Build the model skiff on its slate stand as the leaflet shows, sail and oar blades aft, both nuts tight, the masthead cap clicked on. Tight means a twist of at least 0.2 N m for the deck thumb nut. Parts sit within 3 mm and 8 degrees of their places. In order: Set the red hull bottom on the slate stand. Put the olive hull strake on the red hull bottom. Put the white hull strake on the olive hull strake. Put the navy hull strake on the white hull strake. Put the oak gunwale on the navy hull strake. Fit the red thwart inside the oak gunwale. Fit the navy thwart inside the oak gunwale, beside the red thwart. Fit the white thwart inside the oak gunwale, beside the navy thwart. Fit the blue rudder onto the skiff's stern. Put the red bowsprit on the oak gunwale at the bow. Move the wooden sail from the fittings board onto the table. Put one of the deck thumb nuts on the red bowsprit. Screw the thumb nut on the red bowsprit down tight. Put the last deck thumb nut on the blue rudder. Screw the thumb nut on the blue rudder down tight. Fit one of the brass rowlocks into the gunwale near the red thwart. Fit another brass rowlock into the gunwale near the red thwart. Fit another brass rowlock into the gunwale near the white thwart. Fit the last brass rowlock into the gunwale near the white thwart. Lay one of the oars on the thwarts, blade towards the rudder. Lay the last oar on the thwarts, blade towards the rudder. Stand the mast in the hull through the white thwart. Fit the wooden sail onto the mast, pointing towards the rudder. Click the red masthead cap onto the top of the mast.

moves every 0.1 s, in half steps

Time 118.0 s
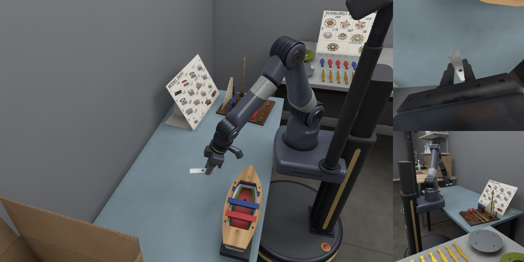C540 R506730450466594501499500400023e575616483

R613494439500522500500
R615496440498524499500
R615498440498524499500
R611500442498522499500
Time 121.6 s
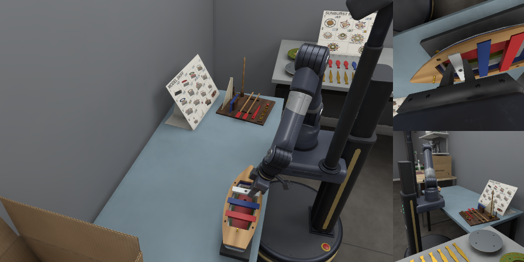C540 R545738429467594510471500404023e591616468

hold
R500500503500500500510
hold
hold
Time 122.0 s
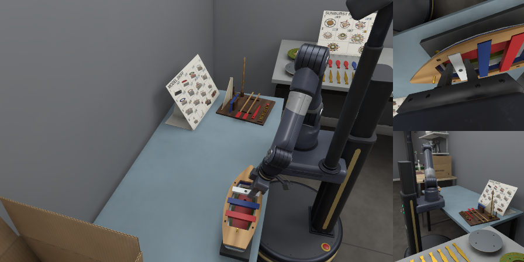C540 R545738429467594510471500404033e591616467

hold
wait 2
R502480501
R500456506
R502432523501496498500
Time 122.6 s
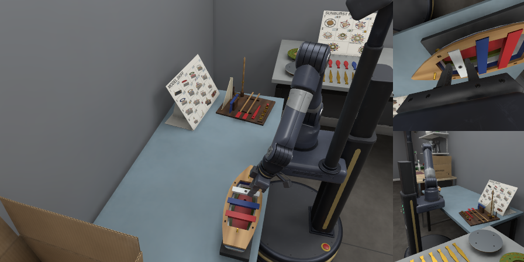C540 R545734429467594510471500404033e593614470

R501422545503490497500
R500440579505484494500
R501468606507478492500
R502492620505476491500
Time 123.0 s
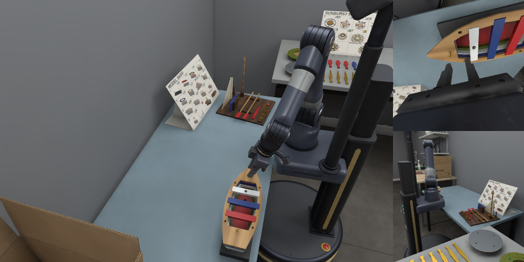C540 R545722445470595509482504402033e600607488

R501506622505476491500
R501514625507476492500
R502514623507474492500
R502512623507474492500
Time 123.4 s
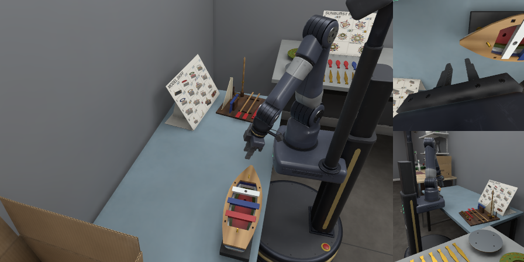C540 R545724471475597507502508400033e606605500

R502512626507474492500
R502514626507474492500
R501514625507474492500
R499514623505474491500
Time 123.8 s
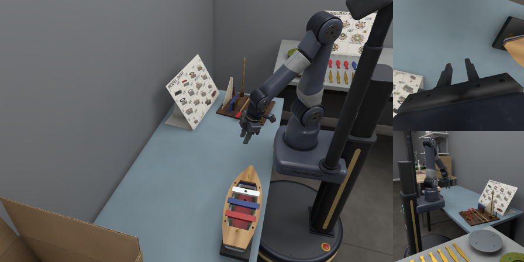C540 R546727498479598505522510403033e611604505

R501512625505474491500
R501512628507474492500
R501514628507474492500
R500514626505474491500
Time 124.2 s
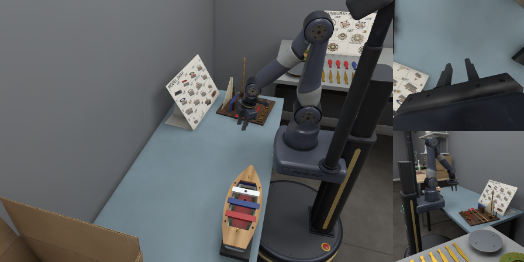C540 R546730525484599504542510410033e605605509

R500514626504474493500
R501514628504474493500
R501514625504474493500
R501514625504474493500
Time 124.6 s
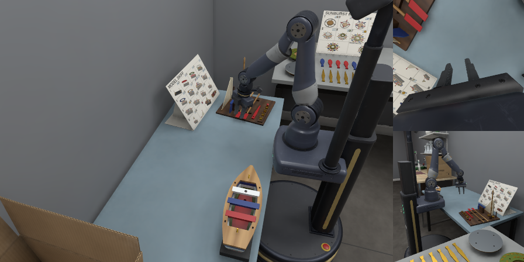C540 R546733552489599502559508420033e595607520

R501514625504474493500
R501514628502474491500
R500514626502474491500
R501514628502474491500
